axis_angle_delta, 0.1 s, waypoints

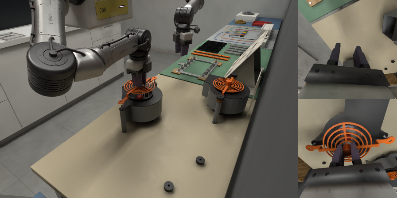R 312 -138 174, -1 0 -100, -5 100 0, 21. L 341 205 205, 0 0 -100, 84 -54 0, 38. Base. Camera 711 -693 535, -45 71 -54, 85 53 -1

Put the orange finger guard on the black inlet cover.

right position: 0.2 0.0 -0.8; gripper: 0.0
left position: 0.0 0.0 0.0; rotation: -0.03 -0.09 -1.00 0.3
base: 0.0 0.0 0.0
